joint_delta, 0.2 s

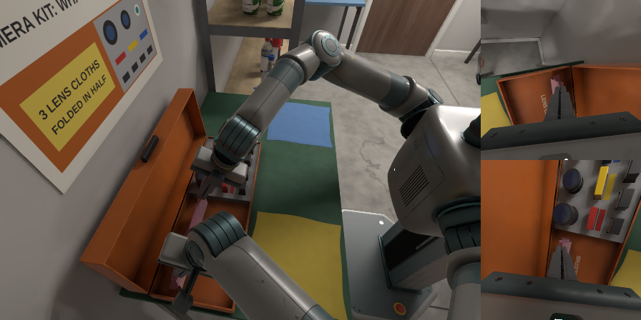R joints 120 -8 -111 67 -76 70 -18, 715 153 904, 42 2 -91, -91 0 -42, 3. L joints 129 50 -123 96 -82 65 -48, 713 363 902, 43 -2 -90, 90 0 43, 2. Torso joints 461. Base. Camera 535 512 1503, 12 -64 -76, -99 -17 -2

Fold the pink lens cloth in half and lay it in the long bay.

R504508495544491488536501 L503517495535483495522501 B500500500
